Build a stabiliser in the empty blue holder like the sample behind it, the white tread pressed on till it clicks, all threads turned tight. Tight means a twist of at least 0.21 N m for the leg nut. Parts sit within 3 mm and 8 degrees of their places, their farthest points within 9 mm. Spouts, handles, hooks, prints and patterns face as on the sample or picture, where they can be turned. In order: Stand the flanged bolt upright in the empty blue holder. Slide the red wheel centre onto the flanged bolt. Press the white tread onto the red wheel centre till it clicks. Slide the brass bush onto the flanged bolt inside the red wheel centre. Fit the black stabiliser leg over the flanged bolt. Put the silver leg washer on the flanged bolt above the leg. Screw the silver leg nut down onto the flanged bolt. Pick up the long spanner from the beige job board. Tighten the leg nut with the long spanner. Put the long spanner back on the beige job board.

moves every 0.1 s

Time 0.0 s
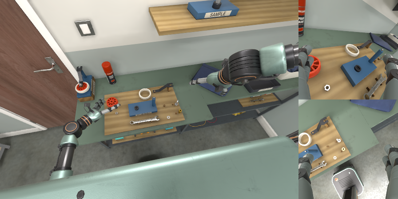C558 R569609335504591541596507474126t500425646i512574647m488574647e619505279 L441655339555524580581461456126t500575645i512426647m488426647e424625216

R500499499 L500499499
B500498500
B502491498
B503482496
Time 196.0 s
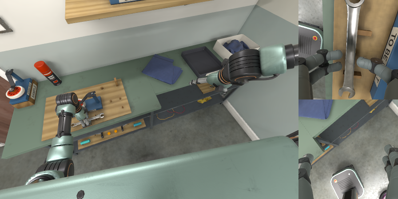C558 R569609335504591541596507474126t500425646i512574647m488574647e619505279 L403679320501600496460504592026t500523630i512481631m488481631e421621245

hold
Lt500499500
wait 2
L500491499t500501500i500498500m500498500
L500482499
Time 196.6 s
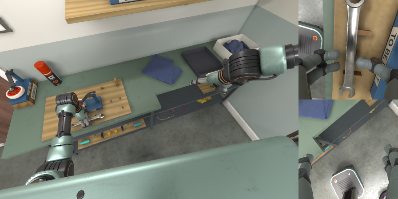C558 R569609335504591541596507474126t500425646i512574647m488574647e619505279 L403678320501600496460504592027t500522629i512479631m488479631e421621245

L499476499
L500475499
L500473498502500501500
L501470495505500502500
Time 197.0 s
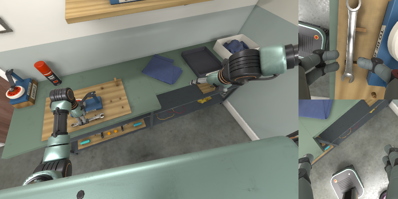C558 R569609335504591541596507474126t500425646i512574647m488574647e619505279 L403669320501600497460503592029t500523629i512477631m488478631e419620244

L504466487511500504500
L507464479516500506500
L509466475517500507500
L509472476515500506500
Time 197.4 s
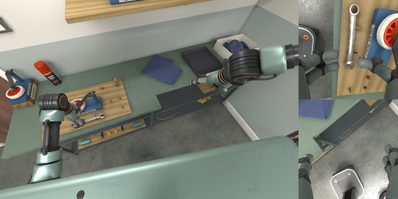C558 R569609335504591541596507474126t500425646i512574647m488574647e619505279 L406653313492598518461481590029t500523629i512477631m488478631e416622228

L507486483511500503500
L504497489506500502500
L502502495
hold
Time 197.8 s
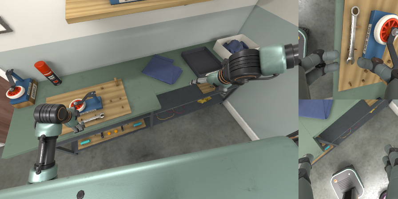C558 R569609335504591541596507474126t500425646i512574647m488574647e619505280 L408650309488595528462470587029t500523629i512477631m488478631e416622218

hold
hold
hold
hold
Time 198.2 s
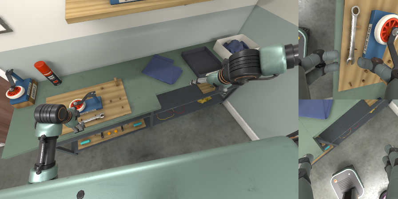C558 R569609335504591541596507474126t500425646i512574647m488574647e619505279 L408650309488595528462470587029t500523629i512477631m488478631e416622218

hold
hold
hold
hold
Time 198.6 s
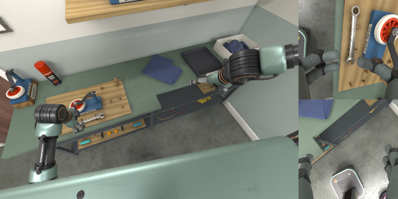C558 R569609335504591541596507474126t500425646i512574647m488574647e619505279 L408650309488595528462470587029t500523629i512477631m488478631e416622218

hold
hold
hold
hold
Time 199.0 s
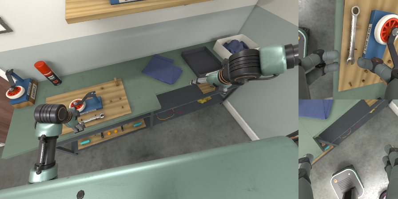C558 R569609335504591541596507474126t500425646i512574647m488574647e619505280 L408650309488595528462470587029t500523629i512477631m488478631e416622218

done
